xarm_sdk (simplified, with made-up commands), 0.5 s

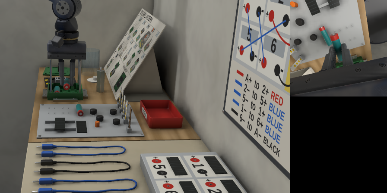R 444 -140 899, 1 -1 -100, -100 4 -1, 17. Base. Camera 425 -1413 1283, 19 93 -31, 98 -18 7
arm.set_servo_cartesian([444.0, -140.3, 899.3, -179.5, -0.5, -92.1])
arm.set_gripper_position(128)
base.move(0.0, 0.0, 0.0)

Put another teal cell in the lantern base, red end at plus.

arm.set_servo_cartesian([460.8, -19.5, 973.9, -179.9, -0.2, -90.5])
arm.set_gripper_position(0)
